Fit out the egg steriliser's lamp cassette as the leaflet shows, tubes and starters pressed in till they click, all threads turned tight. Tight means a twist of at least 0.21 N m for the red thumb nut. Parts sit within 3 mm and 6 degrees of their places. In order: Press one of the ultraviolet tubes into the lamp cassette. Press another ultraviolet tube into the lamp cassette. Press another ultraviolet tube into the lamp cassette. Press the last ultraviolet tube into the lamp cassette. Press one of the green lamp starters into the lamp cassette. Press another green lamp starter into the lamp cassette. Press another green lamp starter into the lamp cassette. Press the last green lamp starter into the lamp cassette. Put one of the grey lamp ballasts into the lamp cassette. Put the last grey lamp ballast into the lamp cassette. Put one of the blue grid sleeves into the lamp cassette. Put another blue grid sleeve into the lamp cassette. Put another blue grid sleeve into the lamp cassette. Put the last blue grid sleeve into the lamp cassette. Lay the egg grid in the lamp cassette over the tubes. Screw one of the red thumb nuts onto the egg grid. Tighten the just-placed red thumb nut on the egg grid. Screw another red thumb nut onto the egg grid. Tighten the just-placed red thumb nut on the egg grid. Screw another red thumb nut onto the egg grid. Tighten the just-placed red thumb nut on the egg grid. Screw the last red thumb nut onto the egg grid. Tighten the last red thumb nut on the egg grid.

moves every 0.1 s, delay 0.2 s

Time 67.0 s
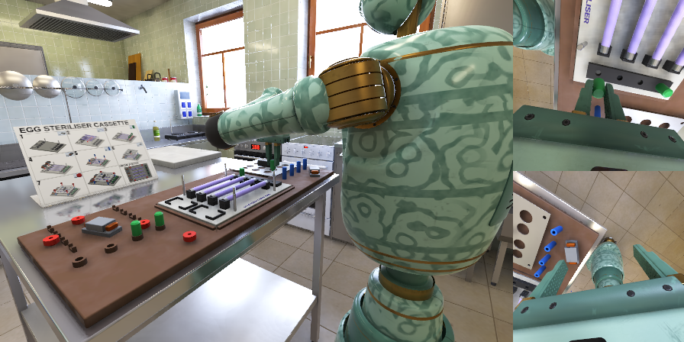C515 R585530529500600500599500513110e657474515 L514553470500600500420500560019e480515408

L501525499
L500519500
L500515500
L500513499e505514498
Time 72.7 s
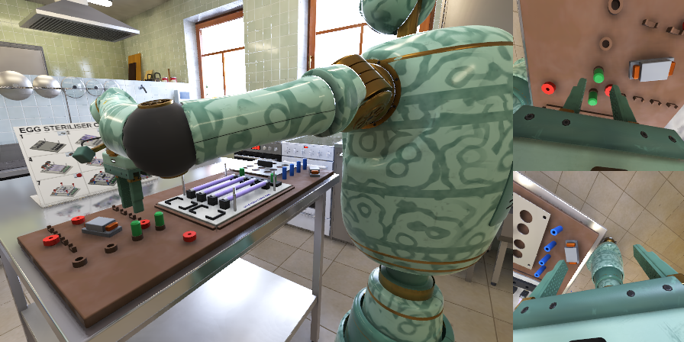C515 R585530529500600501599500513110e657474515 L429556383500600500420500560040e473509327

L501524500
L500517500
L500509500
hold
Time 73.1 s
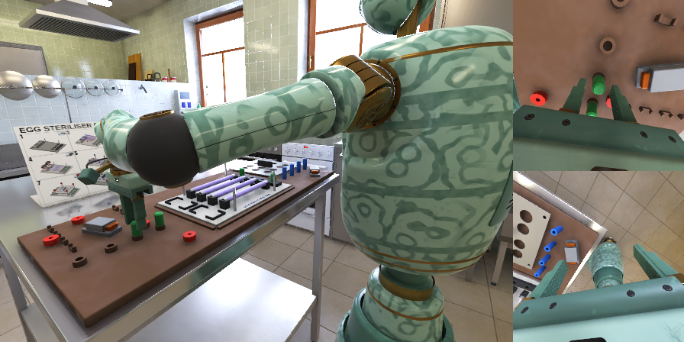C515 R585530529500600500599500513110e657474515 L429567384500600500420500560040e474512327

hold
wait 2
L500499499500499500460
hold
hold
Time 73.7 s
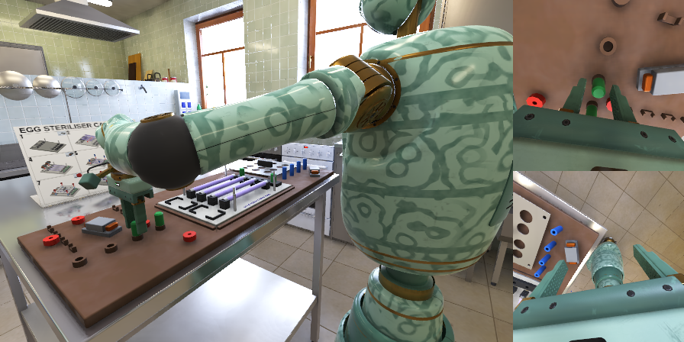C515 R585530529500600500599500513110e657474515 L429568384500600500420500560040e474513327

hold
L501498500
L502487502
L503474505
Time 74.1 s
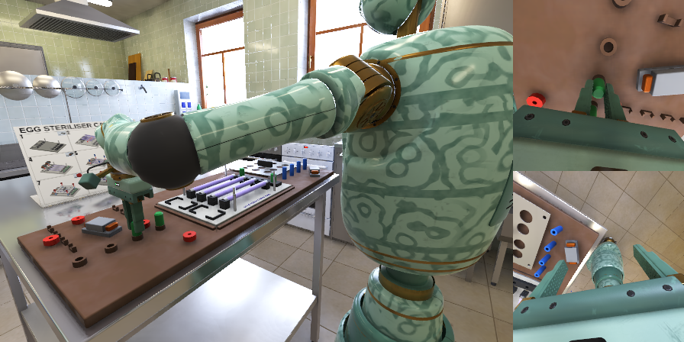C515 R585530529500600500599500513110e657474515 L429568383500600500419500559019e474513327

L509468512
L516468521
L524473534
L531479544
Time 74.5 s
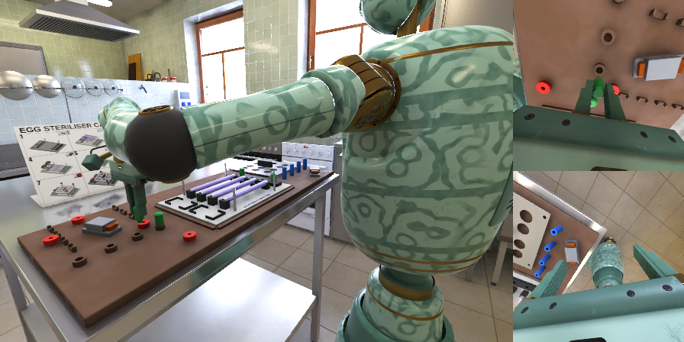C515 R585530529500600501599500513110e657474515 L431558387499600500419499559019e473511328

L535485550
L537488552500501500500
L538491554
L539494554
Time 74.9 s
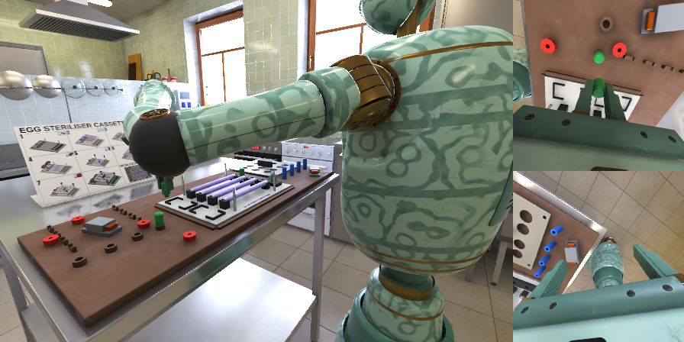C515 R585530529500600501599500513110e657474516 L443550406499600500419500559019e469512338

L539497554
L538499553e500504551
L538500553e504504553
L538501554e508503554
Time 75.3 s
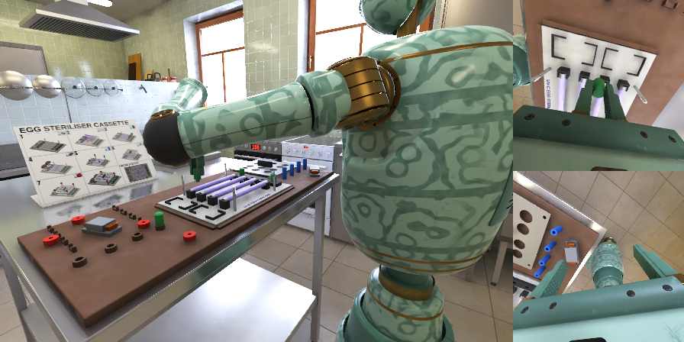C515 R585530529500600501599500513110e657474515 L458548429499600500420500560019e465513358

L538502554e512502555
L539503554e516502554
L539504554e521502554
L538506553e526503553
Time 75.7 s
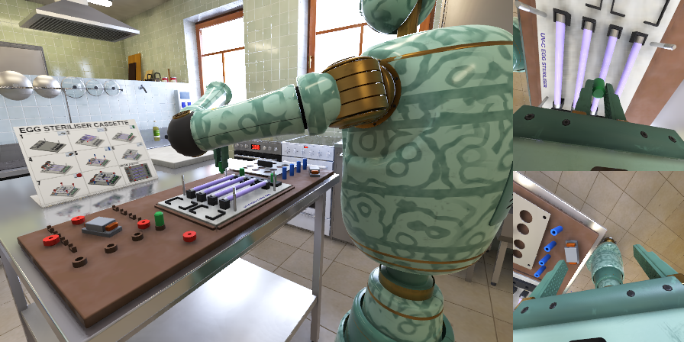C515 R585530529500600501599500513110e657473515 L473549452500600499420500560019e467514381

L536506552e530504550
L535507549e533504547
L528506539
L520505527
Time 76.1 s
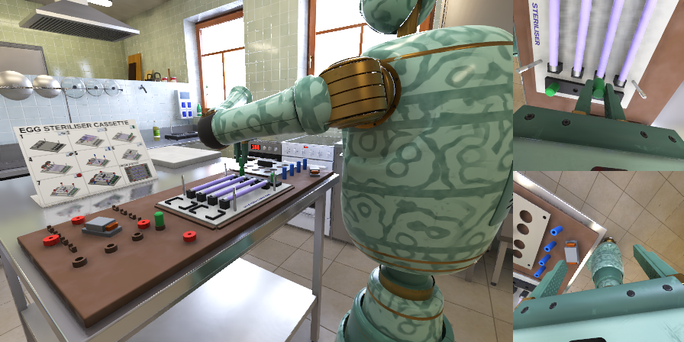C515 R585530529500600501599500513110e657474515 L487551475500600499420500560019e477514404

L510503513
hold
L499500500
hold
